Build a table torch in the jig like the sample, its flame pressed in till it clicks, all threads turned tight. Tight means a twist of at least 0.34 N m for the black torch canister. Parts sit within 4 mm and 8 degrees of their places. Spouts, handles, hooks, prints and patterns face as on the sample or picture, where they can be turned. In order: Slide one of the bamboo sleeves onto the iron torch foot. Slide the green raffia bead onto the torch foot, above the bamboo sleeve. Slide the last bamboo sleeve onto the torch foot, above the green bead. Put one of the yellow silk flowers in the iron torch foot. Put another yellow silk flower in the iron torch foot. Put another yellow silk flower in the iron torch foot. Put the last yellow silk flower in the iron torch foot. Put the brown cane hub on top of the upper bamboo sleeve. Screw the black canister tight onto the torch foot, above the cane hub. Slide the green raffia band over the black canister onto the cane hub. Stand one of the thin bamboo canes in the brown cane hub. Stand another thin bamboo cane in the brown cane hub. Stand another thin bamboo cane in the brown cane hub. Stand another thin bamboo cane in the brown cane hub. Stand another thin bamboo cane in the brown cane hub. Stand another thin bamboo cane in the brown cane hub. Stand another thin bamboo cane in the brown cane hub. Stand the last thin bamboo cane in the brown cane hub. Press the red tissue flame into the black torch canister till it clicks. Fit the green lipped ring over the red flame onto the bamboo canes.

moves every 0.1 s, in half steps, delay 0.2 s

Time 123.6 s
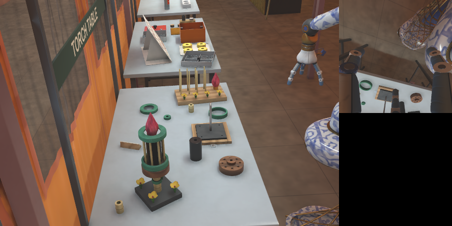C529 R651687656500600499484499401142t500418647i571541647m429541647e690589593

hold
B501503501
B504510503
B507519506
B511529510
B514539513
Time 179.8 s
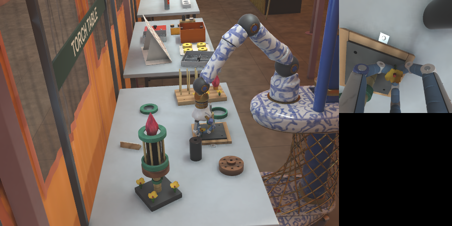C529 R527736623500600500401500512007t500487633i510505632m490505633e580613643

R500512500500504500500
R500510500
hold
hold
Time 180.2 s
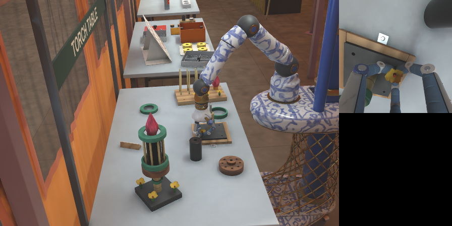C529 R527738623500600500401500514007t500487633i510505632m490505633e579614643

hold
Rt500501500i497499499m503499499
Rt500500499i499500500m501500500
Rt500499500i501500500m499500500
Rt500498500i501501500m499501500
Rt500497500i502501499m498501499
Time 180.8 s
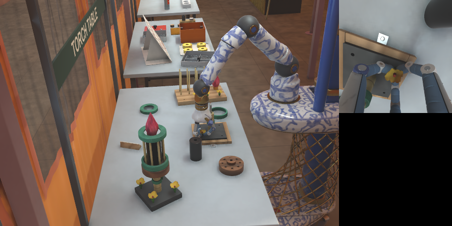C529 R527738623500600500401500514008t500486633i510505633m490505633e579615643

Rt500497500i503502499m498502499
Rt500492500i508505500m492505500
Rt500488500i512507500m488508500
Rt500485502i515509502m485509502
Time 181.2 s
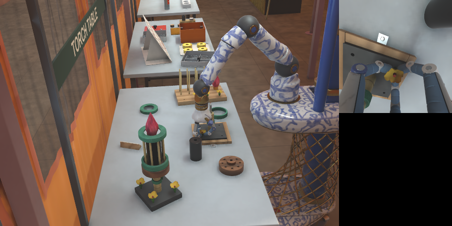C529 R527738623500600500401500514013t500483633i512507632m488506632e579615643

Rt500488503i512507503m487508503
Ri508505503m492505503
Rt500498501
Ri501501501
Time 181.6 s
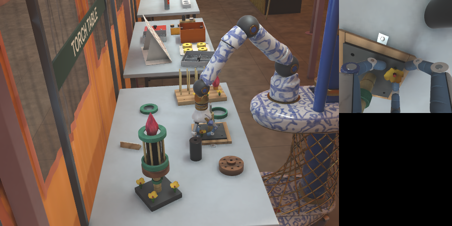C529 R527738623500600500401500514046t500468635i527515634m474515634e579615643

hold
R500494500
R500484500
R501464503
R501442503
